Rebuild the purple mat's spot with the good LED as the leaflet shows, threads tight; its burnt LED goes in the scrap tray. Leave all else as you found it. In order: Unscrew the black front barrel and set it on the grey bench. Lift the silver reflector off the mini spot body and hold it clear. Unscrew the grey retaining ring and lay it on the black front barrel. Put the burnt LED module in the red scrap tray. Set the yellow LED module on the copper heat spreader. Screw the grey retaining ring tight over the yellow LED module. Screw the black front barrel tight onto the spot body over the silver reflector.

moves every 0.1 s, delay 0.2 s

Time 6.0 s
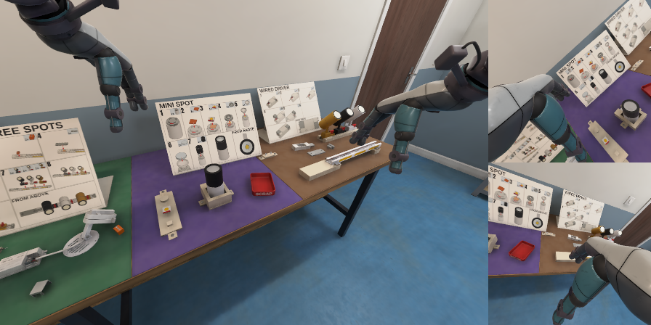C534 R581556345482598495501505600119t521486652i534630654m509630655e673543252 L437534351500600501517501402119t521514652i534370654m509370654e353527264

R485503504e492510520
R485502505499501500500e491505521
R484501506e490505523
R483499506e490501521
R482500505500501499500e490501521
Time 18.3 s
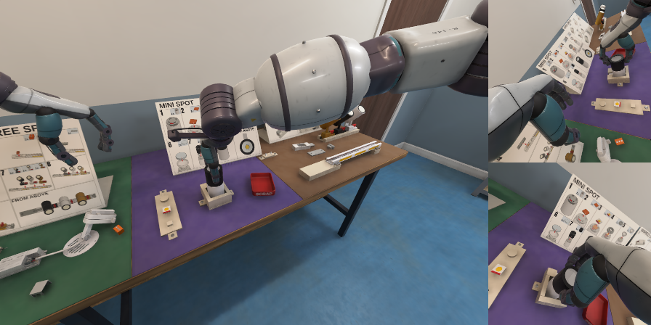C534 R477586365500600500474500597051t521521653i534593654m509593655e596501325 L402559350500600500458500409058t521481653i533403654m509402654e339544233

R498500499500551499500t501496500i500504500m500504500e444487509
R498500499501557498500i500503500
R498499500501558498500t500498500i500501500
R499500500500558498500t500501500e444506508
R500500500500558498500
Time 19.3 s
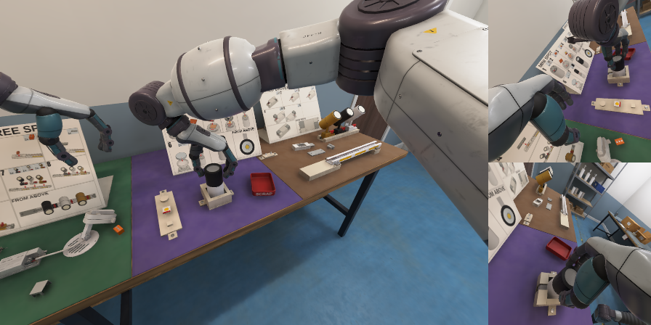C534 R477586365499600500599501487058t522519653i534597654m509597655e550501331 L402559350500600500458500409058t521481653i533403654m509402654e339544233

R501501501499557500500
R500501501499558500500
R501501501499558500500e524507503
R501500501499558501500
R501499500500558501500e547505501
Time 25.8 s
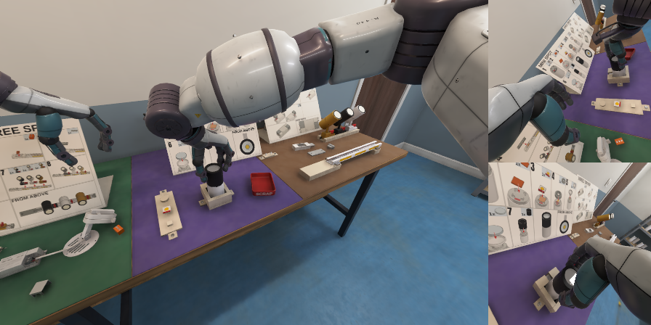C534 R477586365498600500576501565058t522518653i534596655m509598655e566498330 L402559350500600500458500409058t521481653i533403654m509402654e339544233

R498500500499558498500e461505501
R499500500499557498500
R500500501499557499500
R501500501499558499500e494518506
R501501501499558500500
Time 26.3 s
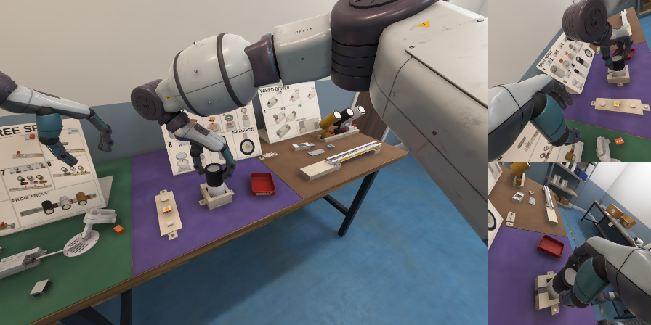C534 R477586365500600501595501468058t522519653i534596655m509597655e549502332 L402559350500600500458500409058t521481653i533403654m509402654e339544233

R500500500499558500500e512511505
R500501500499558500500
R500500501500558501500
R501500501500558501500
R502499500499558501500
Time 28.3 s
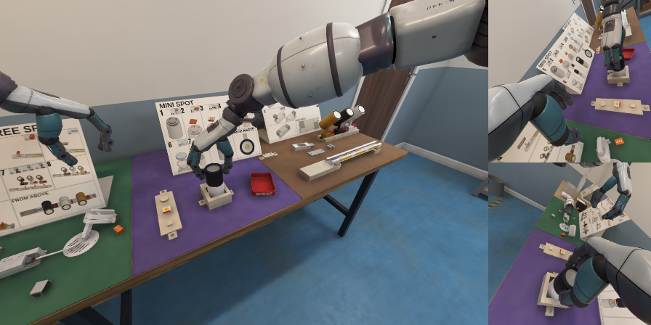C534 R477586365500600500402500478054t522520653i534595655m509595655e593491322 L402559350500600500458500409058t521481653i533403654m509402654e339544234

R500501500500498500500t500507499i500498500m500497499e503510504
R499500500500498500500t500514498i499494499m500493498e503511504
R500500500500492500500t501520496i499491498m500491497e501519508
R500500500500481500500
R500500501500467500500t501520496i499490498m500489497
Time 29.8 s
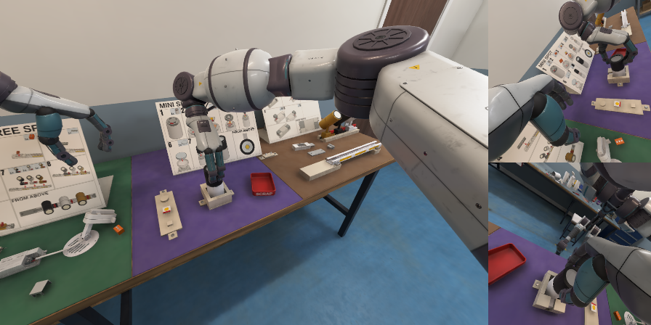C534 R477586365498600499543500410048t522523653i534591654m509592655e558513335 L402559350500600500458500409058t521481653i533403654m509402654e339544233

R499500498501442499500e487470490
R499499498501442499500
R500500498501442499500e511479493
R500500499501442500500
R500500499500442500500e530480493
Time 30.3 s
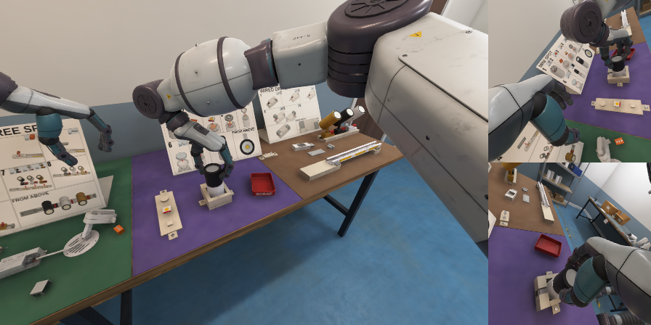C534 R477586365500600499600500491048t522523653i534591654m509592655e550503332 L402559350500600500458500409058t521481653i533403654m509402654e339544233

R500500498500442501500
R501500498500442501500e550496496
R501500498500442501500
R502501499500442501500
R501501499500442502500e565507490
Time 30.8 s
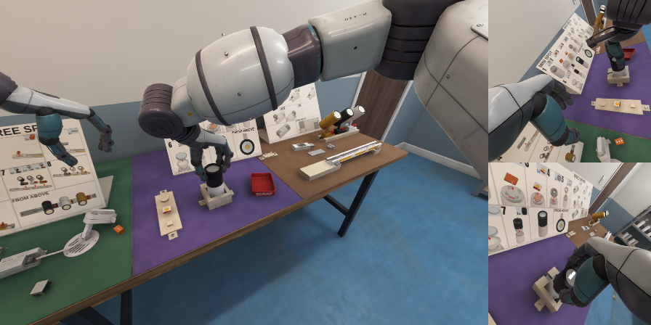C534 R477586365501600499558500581048t522523653i534591654m509592655e566496329 L402559350500600500458500409058t521481653i533403654m509402654e339544233

R502500499499443502500
R502500499499454502500
R502500500500475502500
hold
hold
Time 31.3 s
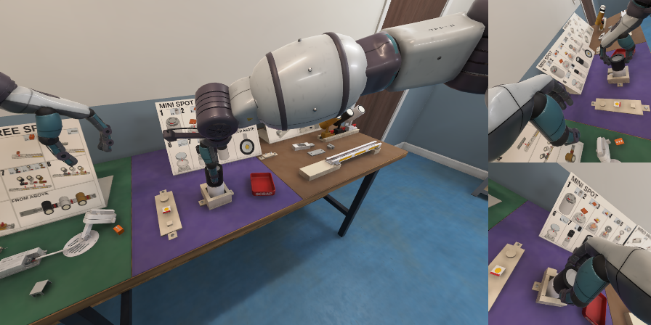C534 R477586364501600500471500596048t522523653i534591654m509592655e594500325 L402559350500600500458500409058t521481653i533403654m509402654e338544233

hold
hold
hold
hold
R501501499
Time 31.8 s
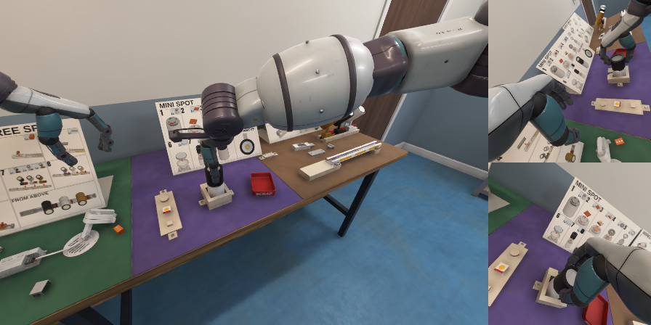C534 R477586364500600500469500595048t522523653i534591654m509592655e597502325 L402559350500600500458500409058t521481653i533403654m509402654e339544233

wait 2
Rt500516497i499493499m500492498
R500501500499502500500t500506499i500497499m500497499
Rt500499500i500501500m500501500
R500501500500504499500
R501500500500513499500t500499500i500501500e486492502
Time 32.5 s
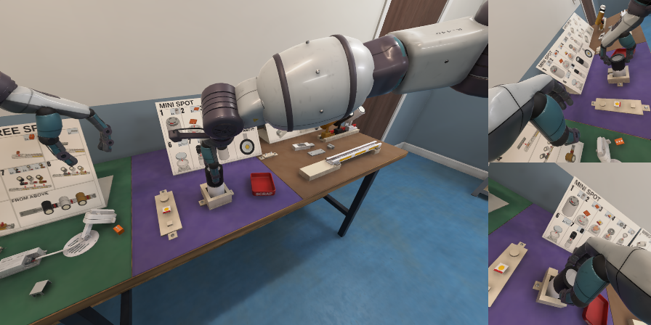C534 R477586364500600500470500596049t522522653i534591654m509593655e597502325 L402559350500600500458500409058t521481653i533403654m509402654e339544233

R500500500500525500500t500499500m500501500
R499500500500540500500t500497500i500502500m500503500e458489508
R499500500501551499500t500497500i499503500
R498499500501557498500e437493510
R498500500500558498500t500499500m500501500e438496508
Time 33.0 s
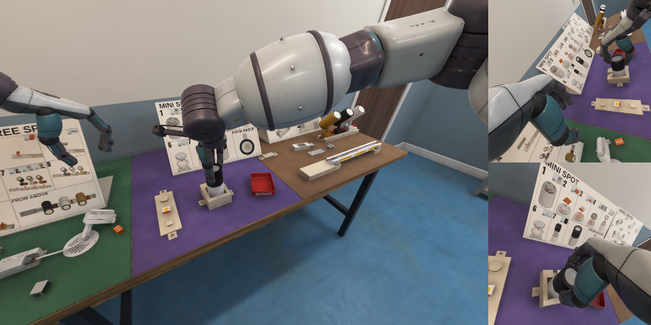C534 R477586364499600499514501599055t522519653i534594654m509596655e588499327 L402559350500600500458500409058t521481653i533403654m509402654e338544233

R498500500500558498500t500501500
R499499500500557498500e446500503
R499500499500557498500e452499500
R499499500500558498500e461505501
R499500500499558498500
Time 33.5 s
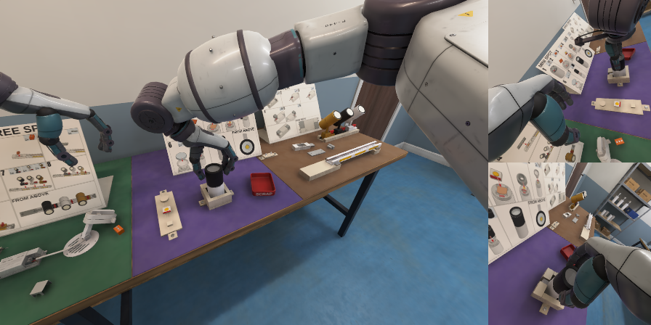C534 R477586364498600500592501539057t522519653i533596654m509597655e560498330 L402560350500600500458500409058t521481653i533403654m509402654e339544233

R500500501499558499500e483518506
R500501501499558499500
R500500501499558500500
R500500500499557500500e513512505
R501500501499558500500
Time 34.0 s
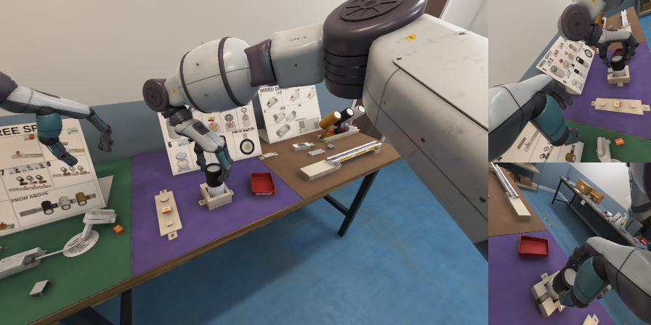C534 R477586364500600501580500440057t522519653i533597654m509597655e549503332 L402559350500600500458500409058t521481653i533403654m509402654e339544233

R501500501500558501500
R501500501500558501500
R501500500499558502500
R501500500499558502500
R501500500500558502500
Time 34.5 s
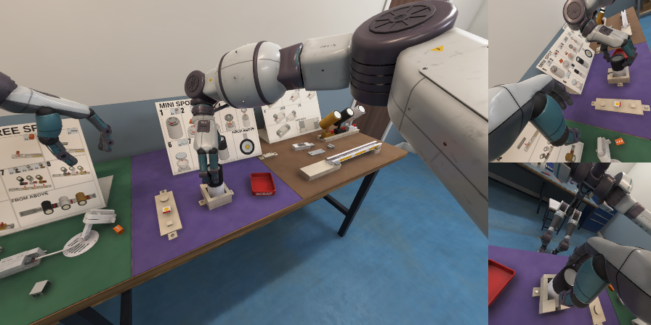C534 R477586365502600501489501401057t522519653i533597654m509597655e562507333 L402559350500600500458500409058t521481653i533403654m509402654e339544233

R500499500500559502500e555477481
R500499499501559502500
R501499499501555502500
R501499499501535502500
hold
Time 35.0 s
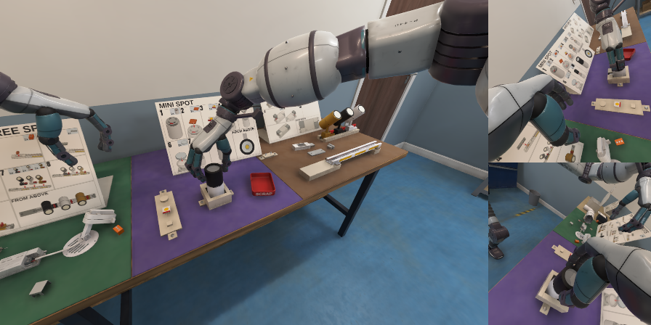C534 R477586365502600500405502468057t522519653i533597654m509597655e590493324 L402559350500600500458500409058t521481653i533403654m509402654e338544233

R500501501500502502500
hold
Rt500502500i500499500m500498500
R500499499501499500500t500505500i500496500m500494500
R499499499500498500500e503506502
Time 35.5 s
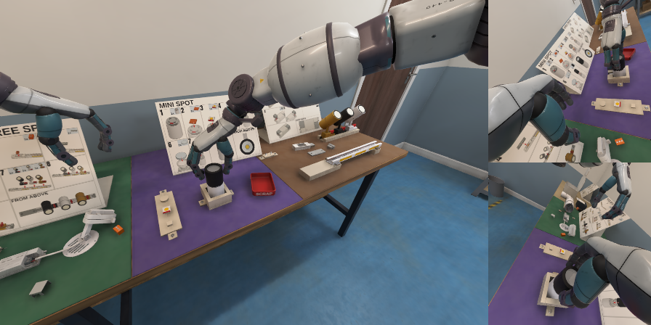C534 R477586364500600500402500479057t522519653i533596654m509597655e593491321 L402559350500600500458500409058t521481653i533403654m509402654e339544233

R499500500500498500500t499500500i500496500m500494500e504511504
R500501501500498500500i500496501m500500499e505512504
R500500501500497500500t500501499i501500500m500499499e504511504
R500500500500495500500t500509499i500499500m500496499e503513505
R500500500500487500500t501516498i500496499m500492499e502523509
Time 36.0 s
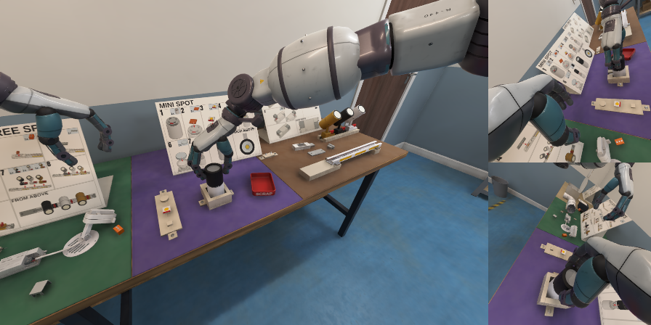C534 R477586364500600500403500476052t521519653i533591655m509593655e594494322 L402559350500600500458500409058t521481653i533403654m509402654e339544233

R501500500500476500500t501521497i499492499m499490498
R501500501500461500500t501519497
R500500501499449500500t501519497i499491498m500488497
R499500501499443499500i499490498m500488497e446523520
R499500502500442499500
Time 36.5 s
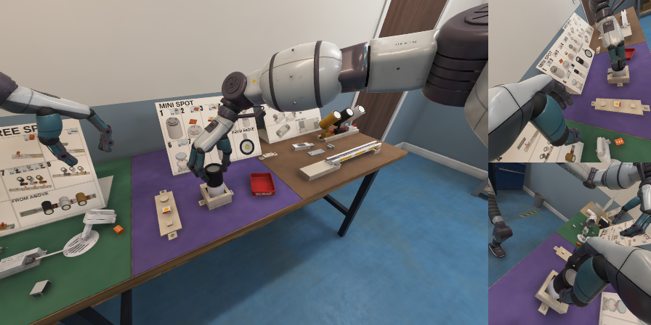C534 R478586365499600501422500437048t522523653i534592655m508592655e591506328 L402559350500600500458500409058t521481653i533403654m509402654e338544233

R499500501500442499500e437502510
R500500501500442498500
R499500501500442498500
R499500501500442498500e457496499
R499500502501442498500
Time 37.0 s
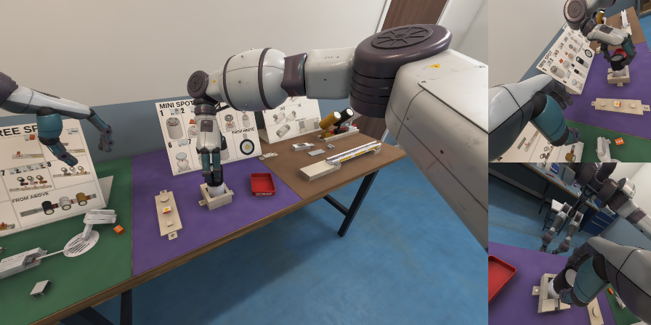C534 R478586365498600500514500401048t522523653i534591654m509592655e565513335 L402560350500600500458500409058t521481653i533403654m509402654e339544233

R498499501501442499500e475483494
R498500500501442499500e482471490
R499500500501442499500e491468489
R499499500502442499500
R499500500501442500500t500519496m500489497e516479493
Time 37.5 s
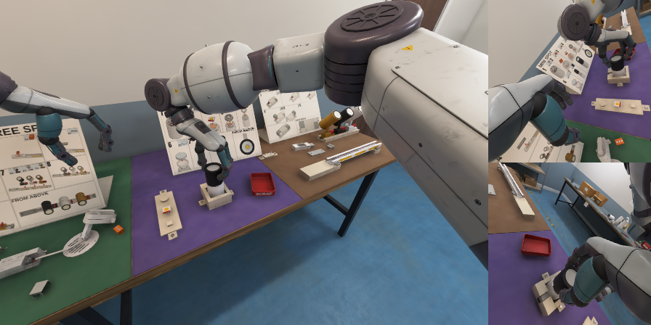C534 R477586365499600499592501462048t522523653i534591654m509592655e550507333 L402559350500600500458500409058t521481653i533403654m509402654e339544233

R499500500501442500500
R500500500501442500500
R500500500501442501500
R500500499500443501500
R500500499500443501500
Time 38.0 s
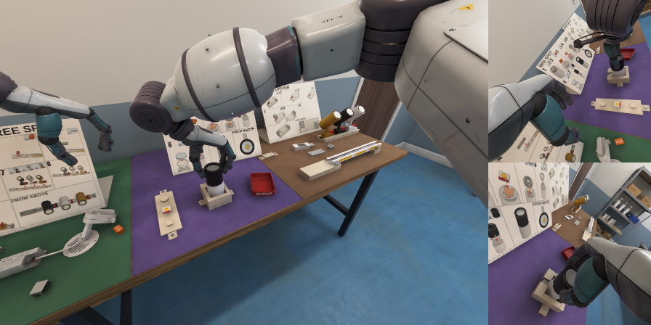C534 R477586366501600499580500560048t522522653i534591654m509592655e559497330 L402559350500600500458500409058t521481653i533403654m509402654e339544233

R500499499500443502500
R500499499500444502500
R501499499500450502500e556513490
R501499499500466502500
R500499499500483502500
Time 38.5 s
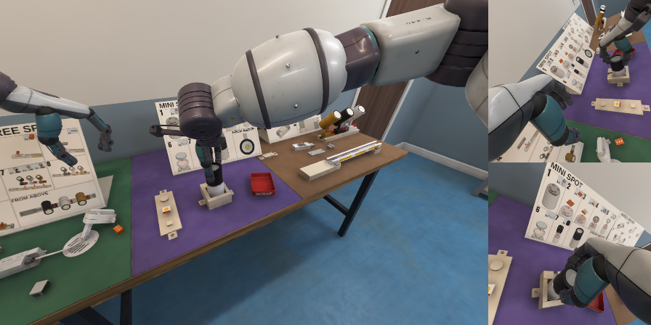C534 R476585365502600500492500600048t522522653i534591654m509592655e586498327 L402559350500600500458500409058t521481653i533403654m509402654e338544233

hold
hold
R500499500
hold
hold
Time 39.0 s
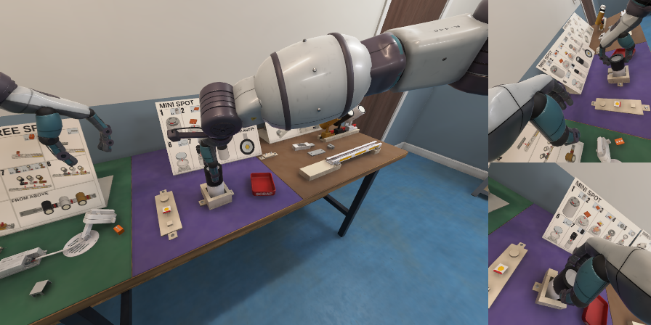C534 R477585365501600501469500595048t522522653i534591654m509592655e596501325 L402559350500600500458500409058t521481653i533403654m509402654e339544233

R500499500500499500500
hold
hold
R500499500500501500500t500515498i499493499m500492498
R500499500500502500500t500505500i500498500m500497500
R499499500500503500500t500499500i500501500m500501500
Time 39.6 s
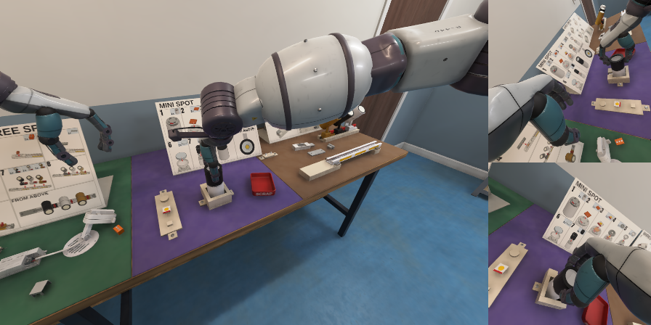C534 R477585365500600501468500595048t522522653i534591654m509592655e597501325 L402559350500600500458500409058t521481653i533403654m509402654e339544233

R499499500500504500500
R500499499500513500500i500501500m500501500
R501499499500524500500t501500500i500501500m500501500e476491504
R500500499500538500500t500498500i500503500m500503500
R499501499500549499500t500497500i500504500m500503500e446489509
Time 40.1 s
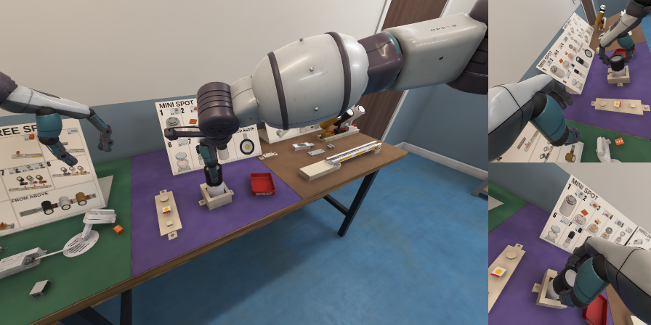C534 R477585365500600500478500598052t521520653i534592654m509593655e594500325 L402559350500600500458500409058t521481653i533403654m509402654e338544233

R499501499500555498500
R499500500500556498500t500499500i500501500m500502500e441497508
R500501500500555498500t500501500
R500501500500555498500
R500501499500555498500m500500499e459513506
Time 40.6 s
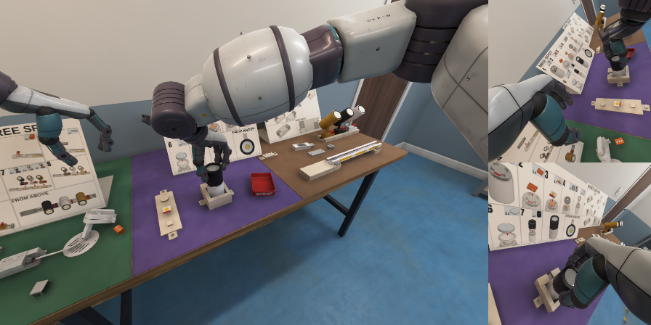C534 R477585365498600499558501581058t521518653i534596655m509596655e571497329 L402559350500600500458500409058t521481653i533403654m509402654e339544233

R500501500500555498500e463509503
R500501500499555498500i500501500e465500499
R500500500499555498500
R500500500499555499500e487511503
R501502501499551499500
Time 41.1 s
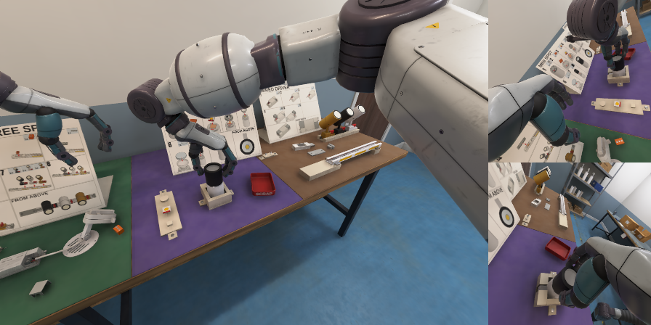C534 R477586365499600500600501496057t521519653i534596655m509597654e551501331 L402559350500600500458500409058t521481653i533403654m509402654e339544233

R500501502499533500500
R500500501499513500500
hold
hold
hold
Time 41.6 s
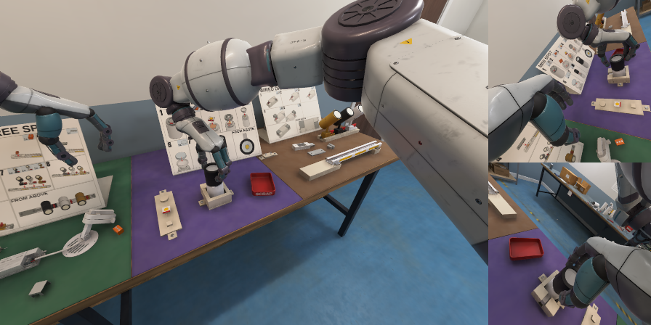C534 R477585365500600500575500434058t521519653i534597655m509597654e548505332 L402559350500600500458500409058t521481653i533403654m509402654e338544233

hold
hold
R499501500
hold
hold
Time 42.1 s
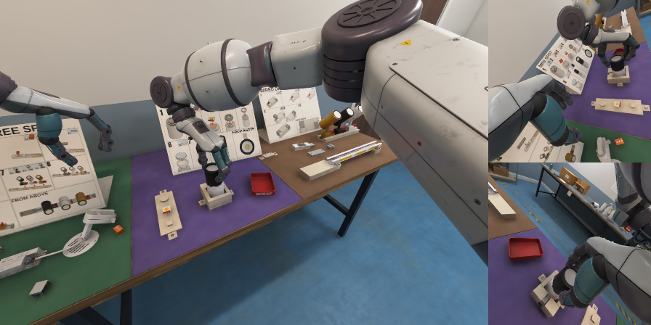C534 R477586365500600500575500434058t521519653i534597655m509597654e549505333 L402559350500600500458500409058t521481653i533403654m509402654e339544233

hold
Rt500502500i500498500m500499500
R500499500500499500500t500505500i500495500m500495500
R500500500500498500500t500505500
R500500500500497500500t500505500i500495500m500496500
R500500500500497500500t499500500i500499500m500501500
R500500500500496500500t500507499i499496499m500498499
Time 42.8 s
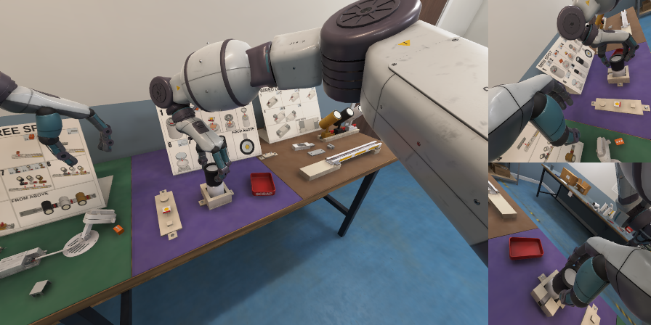C534 R477586365500600500576500435052t522521653i534594655m509594654e548505333 L402559350500600500458500409058t521481653i533403654m509402654e339544233

R500500500500487500500t501514498i499493499m500494499
R500500500500476500500t501519497i499490499m500491498e498492497
R500500499500462500500i499490499
R500500499500452500500t501519496i499489498m500491498e506485495
R501500499500446500500
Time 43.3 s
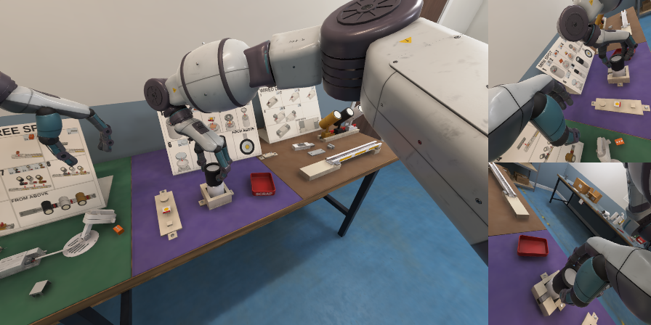C534 R477586365500600499590500457049t521523653i534593655m509592654e548503332 L402559350500600500458500409058t521481653i533403654m509402654e339544233

R501500499500445501500e522482494
R502500499501446501500t501519497
R502500499501446501500e536483493
R502500500500446501500
R501500500500445501500
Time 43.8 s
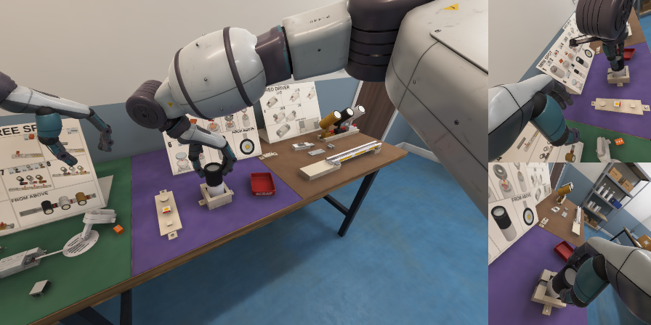C534 R477586365500600499591500541048t521523653i534593654m509592654e556496330 L402559350500600500458500409058t521481653i533403654m509402654e339544233

R501500500500445501500e562514498
R502500500500446502500
R503500501499449502500
R502499501499453502500
R501499501500468502500
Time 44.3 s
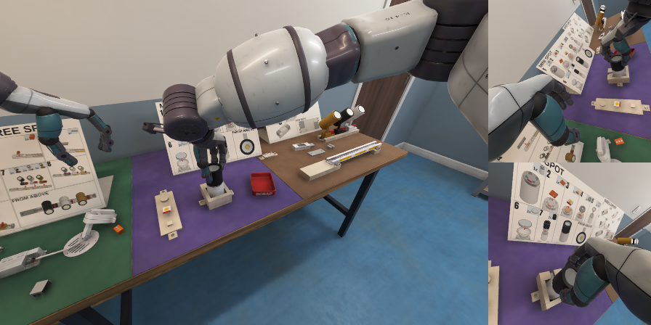C534 R477585364502600500508500600048t521523653i534593654m509592654e588498326 L402559350500600500458500409058t521481653i533403654m509402654e339544233

R501499500500484502500
R500500500
hold
hold
hold
